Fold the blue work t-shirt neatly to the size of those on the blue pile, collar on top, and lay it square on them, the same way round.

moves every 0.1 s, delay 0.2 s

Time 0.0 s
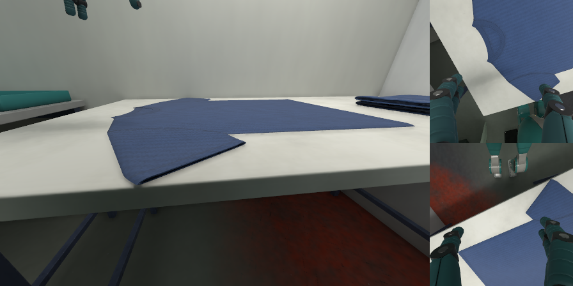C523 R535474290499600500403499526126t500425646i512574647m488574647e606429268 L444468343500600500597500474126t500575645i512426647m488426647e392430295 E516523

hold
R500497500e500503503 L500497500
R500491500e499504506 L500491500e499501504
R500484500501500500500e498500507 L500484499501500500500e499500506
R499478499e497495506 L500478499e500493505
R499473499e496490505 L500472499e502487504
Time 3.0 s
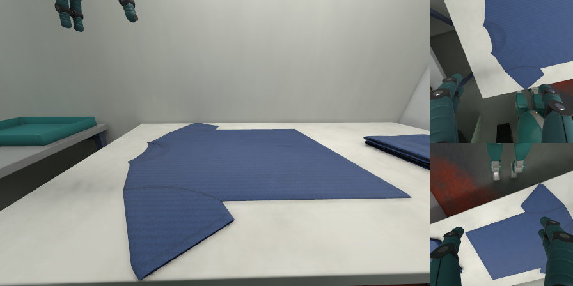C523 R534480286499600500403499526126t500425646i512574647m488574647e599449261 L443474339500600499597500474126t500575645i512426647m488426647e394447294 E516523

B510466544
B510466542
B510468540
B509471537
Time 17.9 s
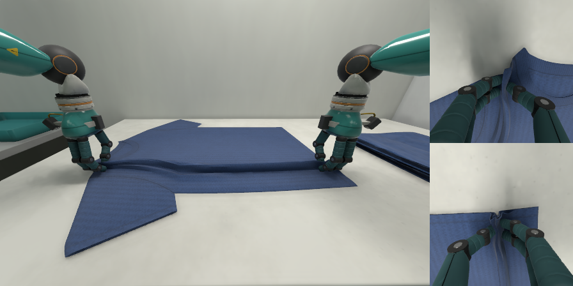C524 R573556334500600498502498400005t500483646i512505647m488506647e614483274 L422557332500600498498502600006t500516646i512495648m488492647e386476272 E500525

Rt500528485i500480488m500480488 Lt500492498i500506497m500505498
Rt500529484i500478487m500479488 Lt500481493i500514493m500512494
Lt500472486i500522488m500519489
Lt500470484i500524486m500522487
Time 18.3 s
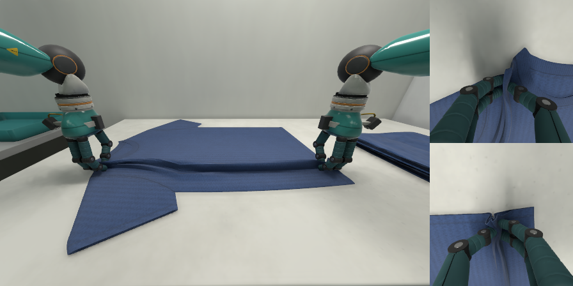C525 R574556334500600498502498400000t500486645i512502646m488503646e614483274 L422557332500600498498502600004t500518646i512497647m488496647e386476272 E500525

hold
L500504499m500521488
hold
R500502500 L500503499
R500501500 L500502499
R501498501 L499500499500500500500
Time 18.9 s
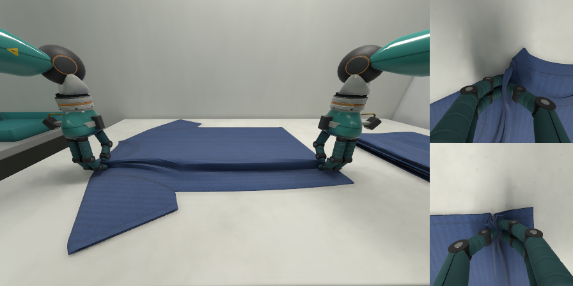C525 R574556334500600498502498400000t500487644i512502646m488503646e614483274 L422557332500600498498502600002t500516645i512497647m488496646e386476272 E500525

R501495501 L499496500
R501492502 L499492501
R501489502 L499489502
R501486503501499500500 L499487502501500500500
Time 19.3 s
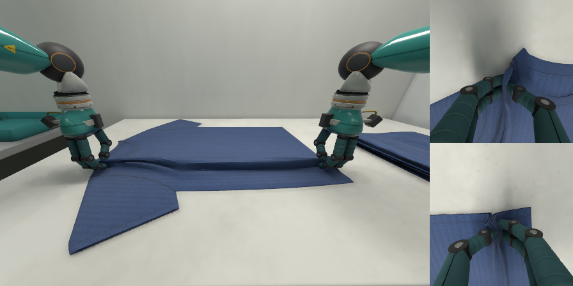C525 R574555334500600498502498400000t500487644i512502646m488503646e614482274 L421556332500600498498502600002t500516645i512497647m488496646e386476271 E500525

R500484503 L499484503
R501482504 L499482504501500500500
R502481505501501500500 L499481505501500500500
R501480506502501500500 L499480505502500500500
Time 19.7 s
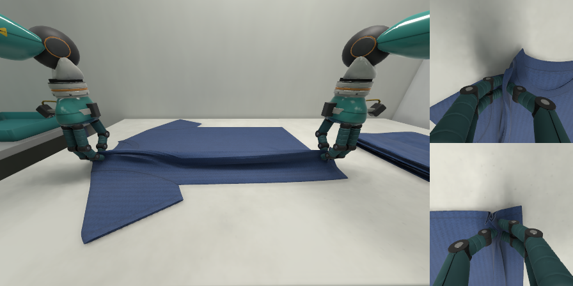C525 R574547336500600499503499400000t500487644i512502646m488503646e614480274 L421549333500600499498501600002t500516645i512497647m488496646e385473271 E500525

R501479506502500500500 L498479505502500501500
R501480506 L498480505502500501500
R501480507502500500500 L499480507502500500500
R501480507 L499480507502500500500
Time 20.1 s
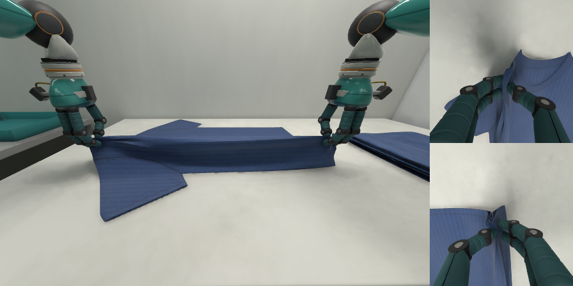C525 R574538339500600502502502400000t500487644i512502646m488503646e615476274 L420540335499600502498498600002t500516645i512497647m488496646e384469271 E500525

R501480508502500500500 L499480507502500500500
R500480508502500500500 L499480507502500500500
R501480508502500499500 L499480507502500500500
R501480509502500499500 L499480508502500500500
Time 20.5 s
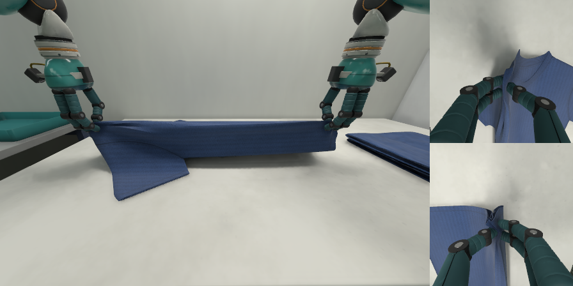C525 R575529342499600505502505400000t500487644i512502646m488503646e614472275 L420531339500600505498495600002t500516645i512497647m488496646e385466271 E500525

R500481508502500500500 L499481509502500500500
R500481509502500500500 L500481509502500500500
R500481510502500500500 L500480509502500500500
R500481510502500500500 L500481510502500501500
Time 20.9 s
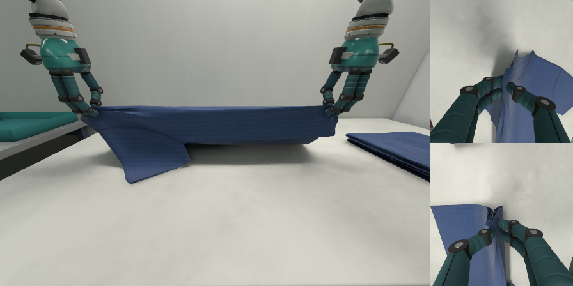C525 R575520345500600508502508400000t500487644i512502646m488503646e612469276 L420522342500600509498491600002t500516645i512497647m488496646e386462271 E500525

R500481510502501500500e495489504 L500481510502500501500
R500481511502501500500 L500481510502500500500
R500481511502500500500 L500481510502500500500
R500480511502500500500 L500480512502500500500
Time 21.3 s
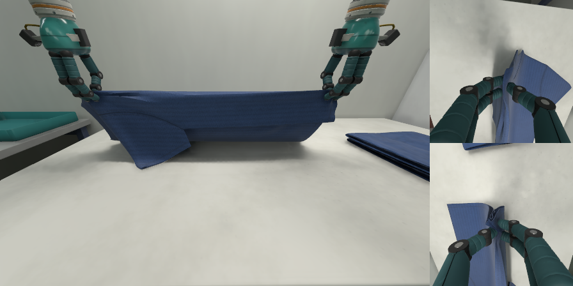C525 R574511350500599511502511401000t500487644i512502646m488503646e610464278 L420513347499599511498489599002t500516645i512497647m488496646e388459273 E500525

R500482511502500500500 L500482512502500500500
R499484511502500500500 L501484511502500500500
R500485511502500499500 L500485510502500500500
R500487509502500499500 L500487509502500500500
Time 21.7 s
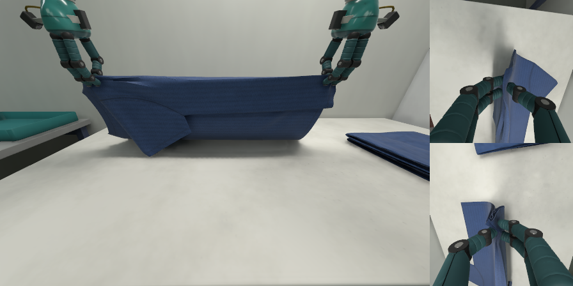C525 R574503355499599514502514401000t500487644i512502646m488503646e606461280 L420505352500599514498486599002t500516645i512497647m488497646e391456275 E500525

R499490508 L500489508
R500491507501500500500 L500492506501500501500
R500493505501500500500 L500493505
R500496503501500500500 L501495503501500500500
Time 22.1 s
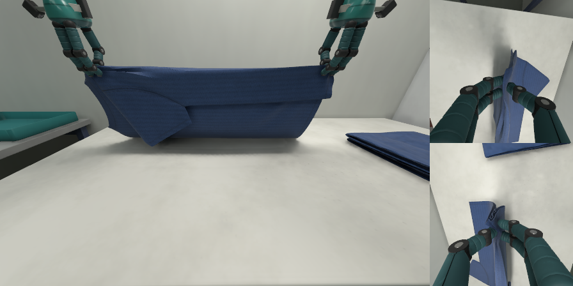C525 R574498359500599515502515401000t500487644i512502646m488503646e603458283 L420499356500599516498484599002t500516645i512497647m488497646e394454278 E500525

R500497502 L500497502
hold
hold
L500500500
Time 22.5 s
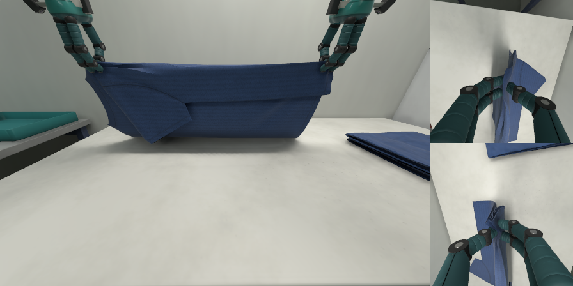C525 R574496360500599516502516401000t500487644i512502646m488503646e601457283 L420497357500599517498483599002t500516645i512497647m488497646e396453278 E500525

hold
hold
R500500500
L500500500
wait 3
R500501499 L500501499
R500503497501500500500 L500503497501500500500
R501505496 L500505496
R501506495 L500506495
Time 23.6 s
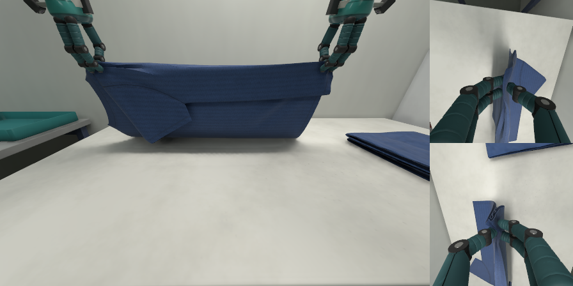C525 R574496360500599517502517401000t500487644i512502646m488503646e601457283 L420498357500599517498483599002t500516645i512497647m488497646e396453278 E500525

R500507494 L500506494501500500500
R500508492501500500500 L500508493
R501509491 L500510491501500500500
R501512489502500501500 L500511490502500500500e488500490
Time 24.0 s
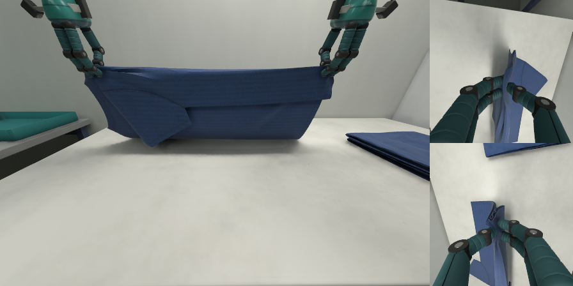C525 R574499358500598518502518402000t500487644i512502646m488503646e604459282 L420500355499598518498482598002t500516645i512497647m488497646e393454276 E500525

R500512488 L500512489
R500513487501501500500 L500513488501500499500
R500513488501501500500 L500514488501500499500
R501514487501500500500 L499514487502500500500
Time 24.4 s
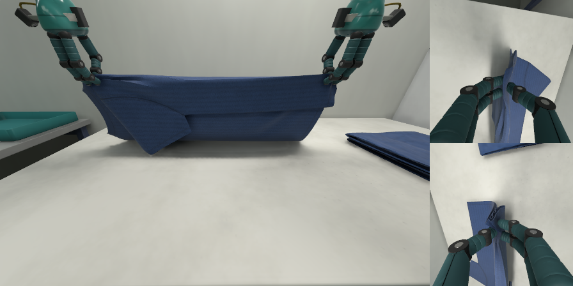C525 R574503354500598520502520402000t500487644i512502646m488503646e610461278 L421505351499598520498480598002t500516645i512497647m488497646e388455273 E500525

R500514487502499500500e512501489 L500513487
R500513487 L500513487501500500500
R500513487501500501500 L500513487502500500500
R500514487 L500514487
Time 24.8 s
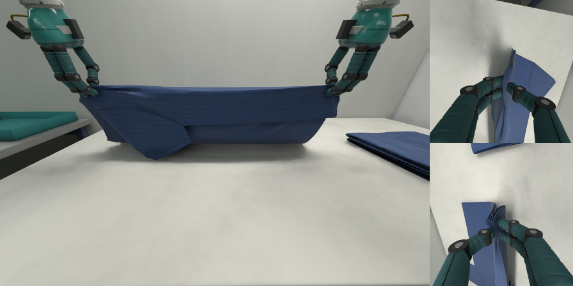C525 R574510348500597523502523403000t500487644i512502646m488503646e615463273 L421512345499597523498477597002t500516645i512497647m488497646e383457268 E500525

R501513486501500500500 L500513487501500500500
R500513486502500500500 L500514487501500500500
R501514487 L499513487502500500500
R500513487501500500500 L500513487
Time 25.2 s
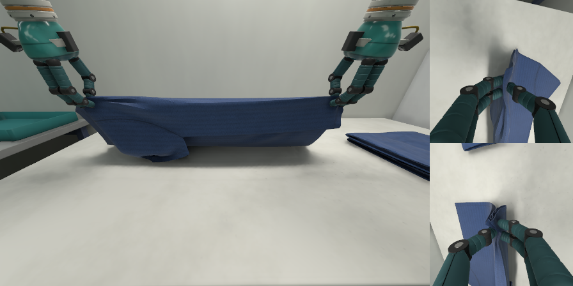C525 R574516342500597525502525403000t500487644i512502646m488503646e620465269 L421518339499597525498475597002t500516645i512497647m488497646e379458264 E500525

R500513486502500500500 L500513487501500500500
R500513486 L500514487501500500500
R500513487501500501500 L499513487502499499500
R500513487501500501500 L500513487
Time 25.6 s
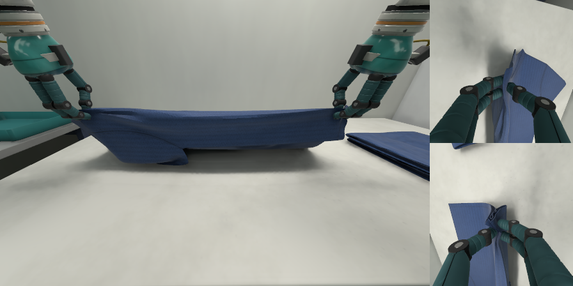C525 R574521337500596527502527404000t500487644i512502646m488503646e624466264 L421523334499596527499473596002t500516645i512497647m488497646e376459260 E500525

R500513486502500500500 L500513487502500500500
R501513486 L500513486
R500513486501500500500 L500512486501500500500
R500513486501500500500 L499513487501500500500
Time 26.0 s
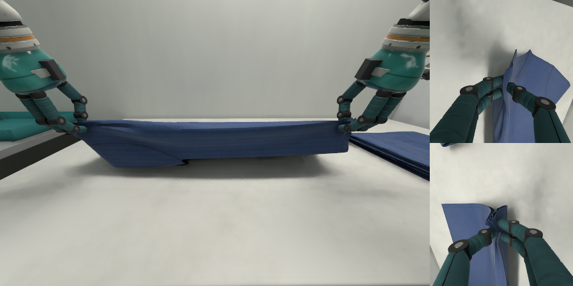C525 R574528330500595530502530405000t500487644i512502646m488503646e627467260 L421530327499596530498470595002t500516645i512497647m488497646e373461256 E500525

R500513486502500500500 L500513487502500500500
R500513486 L500513486502500500500
R500512486501500501500 L500512486
R500512486501500501500 L500513486501500500500
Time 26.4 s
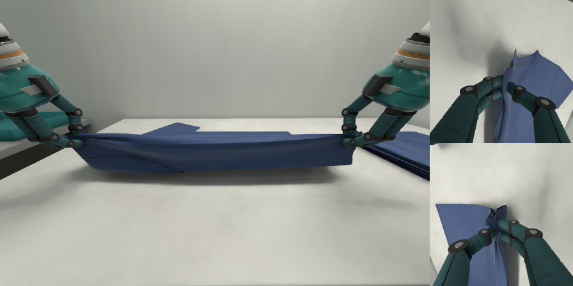C525 R575534324500595532502532405000t500487644i512502646m488502646e630468256 L421535321499595532498468595002t500516645i512497647m488497646e371462252 E500525

R500513486501500500500 L500513487502500500500
R500513486502500500500 L500513486
R500512486 L500512486501500500500
R501512485501500500500 L500512486502500500500
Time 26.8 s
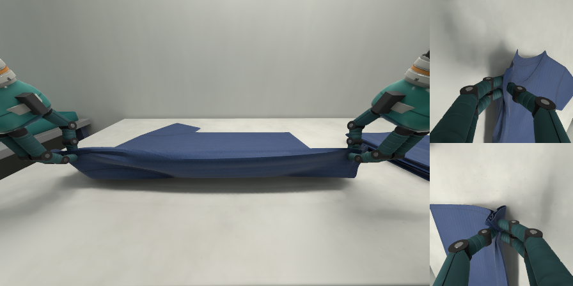C525 R575539318500594534501534406000t500487644i512502646m488502646e632469253 L421541315499594534498466594002t500516645i512497647m488497646e369463249 E500525

R500512486501500500500 L500513486
R500512486501500500500 L500512486501500500500e498500495
R500512486501500500500 L500512486501500500500e497498495
R500511487501500500500 L500510488e497502495
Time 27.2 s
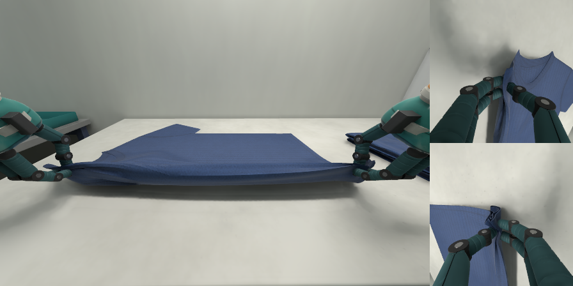C525 R575545312499594535501535407000t500487644i512502646m488502645e633470249 L421547309499593535498465593002t500516645i512497647m488497646e368464246 E500525

R500510488 L500510489501500500500e497505495
R500506491501500500500 L499506492e497500495
R500507491 L500507492
R501505493 L500505493
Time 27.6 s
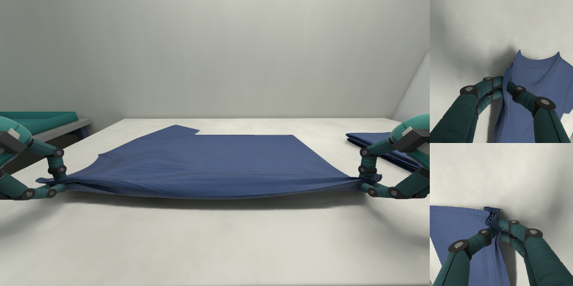C525 R575549307500593537502537407000t500487644i512502646m488502645e635471247 L421551304499593537498463593002t500516645i512497647m488497646e367465244 E500525

R500504495 L500504495501500500500
R500503497 L500503496
R500502498501500500500 L500502498
hold
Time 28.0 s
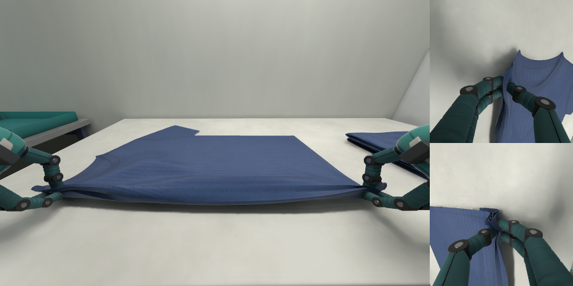C525 R575552304500593537501537407000t500487644i512502646m488502645e635472245 L421553301499593538498462593002t500516645i512497647m488497646e366465243 E500525

hold
hold
hold
hold
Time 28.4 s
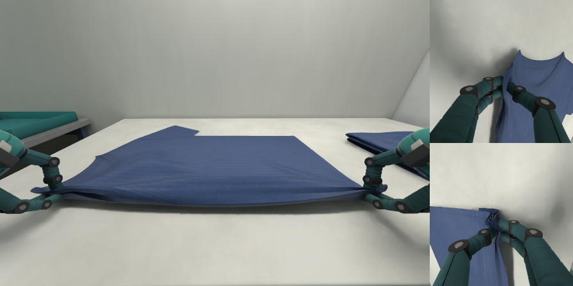C525 R575552304500593538501538407000t500487644i512502646m488502645e635472245 L421553301499593538498462593002t500516645i512497647m488497646e366466243 E500525

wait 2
Rt500527485i500480488m500481489 L500500499t500471484m500520488
R500500498t500518490i500490493m500490493 L500500498t500480490i500513492m500511493
R500500497499500500500t500498498i500512500m500511500 L499500497499500500500t500499497i500490498m500489499
R500500497t500482501i500528501m500526501 L499500497t500515500i500473500m500474501
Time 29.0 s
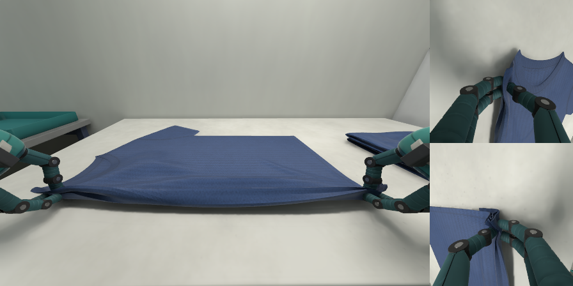C525 R575552304500593538501538407000t500487644i512502646m488502645e635472245 L422553301499593538498462593002t500516645i512497647m488497646e366466243 E500525

R500499497t500478502i500529502m500526502 L500500497t500520501m500472501
R500499497t500481502i500522501m500523501 L500500496t500518502i500477501m500478501
R500500497499500501500t500492500i500510500m500511500 L500499497499500500500t500508500i500489500m500490500
R500500497t500498500 L500499497t500502500i500496500m500498500
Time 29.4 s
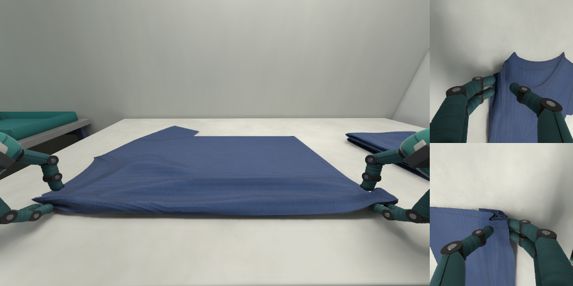C525 R575552302500593537501537407033t500473645i512524647m488523646e636472245 L421553300499593537498463593033t500527645i512477647m488476647e366465242 E500525

R500500497499500500500 L500500497
R500499497 L500500496t500499500
R500499497 L500500496499500500500
R500499497 L500500497
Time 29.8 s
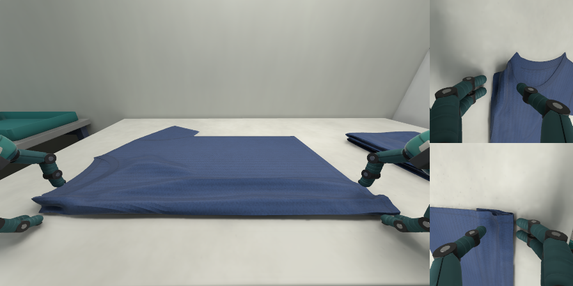C525 R575552301499593536501536407051t500465645i512533647m488533647e636471244 L421553298499593536498464593051t500535645i512467647m488467647e366465242 E500525

R500500497499500500500 L500500497
R500500497 L500499497
R500499497 L500499497499500500500
R500499497499500500500 L500499497
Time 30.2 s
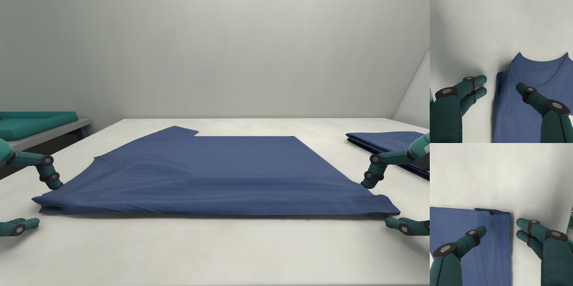C525 R575551300499594535501535406051t500465646i512533647m488534647e636471243 L421553297499593536498464593050t500534645i512467647m488467647e366464241 E500525

R500499497 L500499497499501500500
R500498497498500500500 L499499496498501500500
R500496496497500500500 L499497496497500500500
R500494497496500500500m500499500 L500494496496499500500
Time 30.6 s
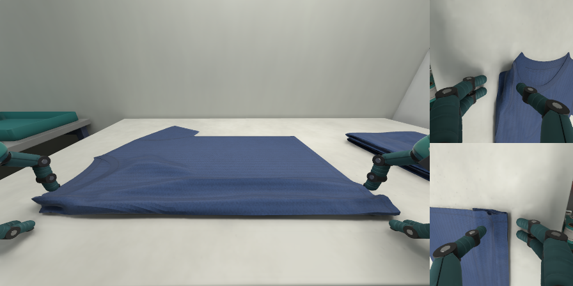C525 R575551298499594534501534406051t500465646i512533647m488534647e636470243 L421553295499594534499466594050t500534645i512467647m488467647e365464240 E500525

R500492497495500500500 L501491497495500500500
R501490498495500500500 L500490498495500500500
R501489500495500500500 L499489500495500500500
R500489501495500500500 L500488502495500500500
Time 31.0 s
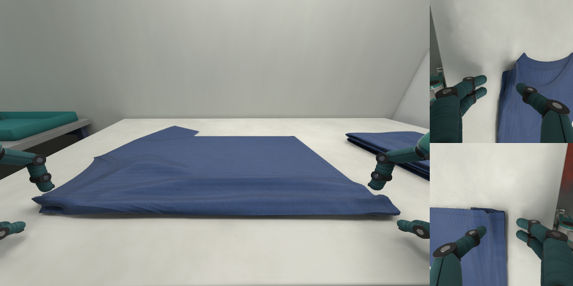C525 R575549297499596529501529404051t500465646i512533647m488533647e636468243 L421550294499596529498471596050t500534645i512467647m488467647e365462240 E500525

R500487503495500500500 L501487503495500500500
R500485505495500500500 L500485504495500500500
R500484506495500499500 L500484505495500500500
R500483507495500499500 L500483507495500500500
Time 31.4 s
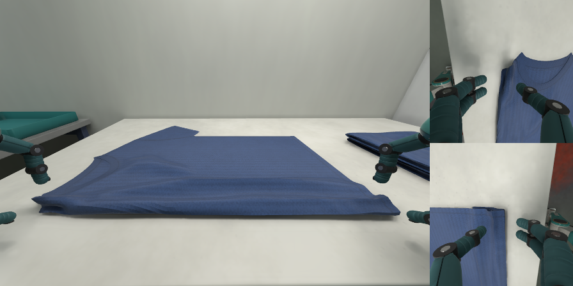C525 R575544297499597522501522403051t500465646i512533647m488533647e635465244 L421546294499597522498478597050t500534645i512467647m488467647e366460241 E500525

R500482509495500500500 L500481509495500500500
R500481510495500500500e495493509 L499480510495500500500
R500482509496500500500 L500482509495500500500
R500485508497500500500 L500486507496500500500
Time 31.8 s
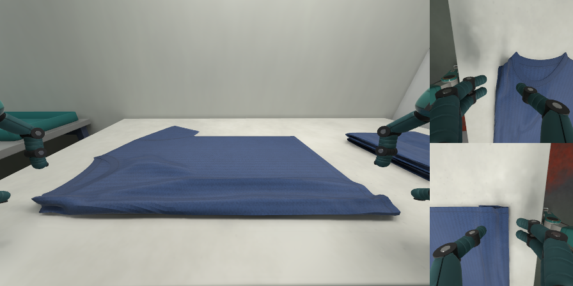C525 R575536300500599514501514401051t500465646i512533647m488533647e634464247 L421537297500599514498486599050t500534645i512467647m488467647e367458243 E500525

R500493504 L500493504
R500498501499500500500
R500500500
hold
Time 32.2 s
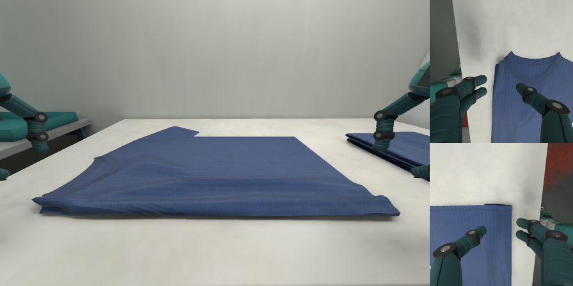C525 R575530302499600509502509400051t500465646i512533647m488533647e633462250 L421532299500600509498491600050t500534645i512467647m488467647e368457245 E500525

L500500500 B501500500
B510500500
B525500500
B538500500
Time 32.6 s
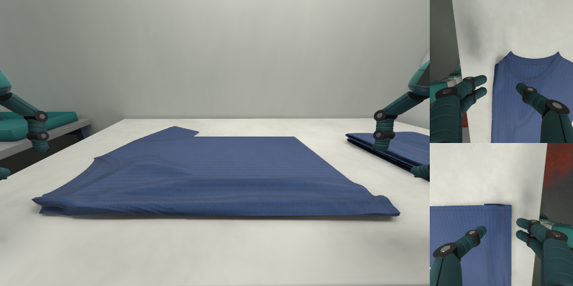C524 R575530303499600509502509400051t500465646i512533647m488533647e632462250 L421531300500600509498491600050t500534645i512467647m488467647e368457245 E500525

B543500500
B537500500
B522500500
hold
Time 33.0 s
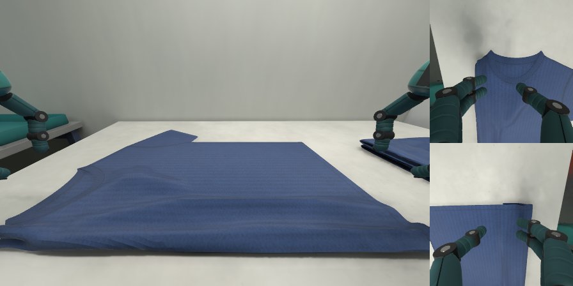C525 R575530302499600508502508400051t500465646i512533647m488533647e632462249 L421532300500600509498491600050t500534645i512467647m488467647e368457244 E500525

hold
hold
hold
hold
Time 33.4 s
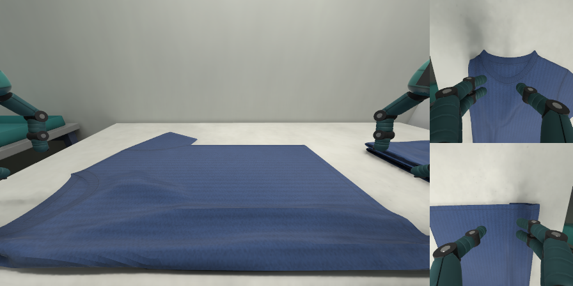C524 R575530303499600509502509400051t500465646i512533647m488533647e632462251 L421531300500600509498491600050t500534645i512467647m488467647e368457246 E500525

hold
hold
R500500504 L500500504
R500501510499500500500 L500501510499500500500
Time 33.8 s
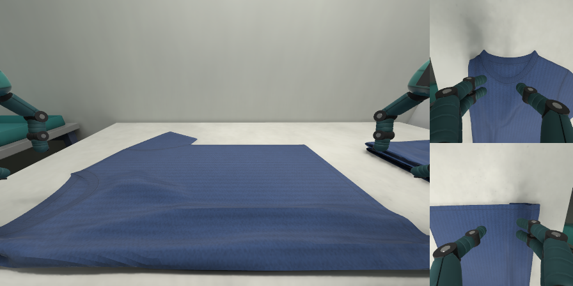C525 R575530303499600508502508400051t500465646i512533647m488533647e632462250 L421531300500600509498491600050t500534645i512467647m488467647e368457245 E500525

R499502519 L500501519
R499502527499500500500 L500501526499500500500
R499504532498500499500 L501504532498500500500
R499505535498500499500 L501506536497500500500
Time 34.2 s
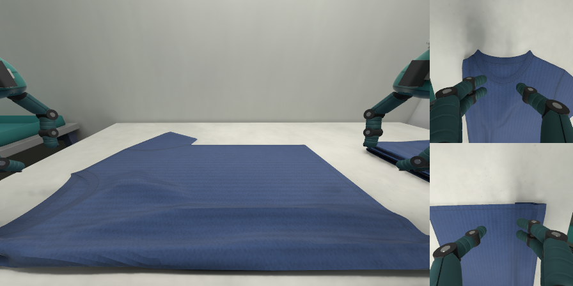C525 R575530309499600507502507400051t500465646i512533647m488533647e631464253 L421532306500600508498492600050t500534645i512467647m488467647e369458248 E500525

R499507537498500500500 L500507537498500500500
R500509536498500500500 L500508536498500500500
R500510535498500499500 L500509534498500501500
R499511534498500499500 L500511533498500501500
